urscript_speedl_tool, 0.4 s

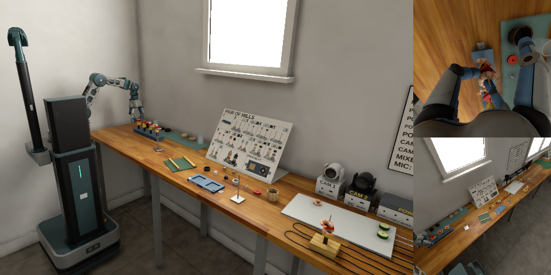R -574 578 2140, 5 100 3, 99 -4 -14, 18, tips 0 -18 157, 102 0 154, 0 19 157, -102 0 153. Base. Camera 1558, 1 33 94, 100 -2 0

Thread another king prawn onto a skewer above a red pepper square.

speedl(in_tool([-0.061, -0.017, -0.133, 0.03, 0.03, -0.01]), a=5)
rq_move(225)
set_thumb([0.000, 0.000, 0.000])
set_index([0.019, 0.000, -0.010])
set_middle([0.000, 0.000, 0.000])
set_ring([-0.017, 0.000, -0.009])
set_base([0.000, 0.000, 0.000])
